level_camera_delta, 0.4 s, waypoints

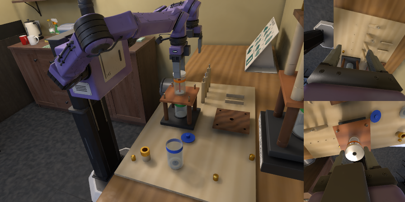R 80 368 803, 0 100 0, -39 0 -92, 55. L 174 364 1056, 0 100 0, 92 0 -38, 73. Base. Camera 627, -6 53 85, 99 10 0

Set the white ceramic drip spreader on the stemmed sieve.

R500505500500500500494 L500500500
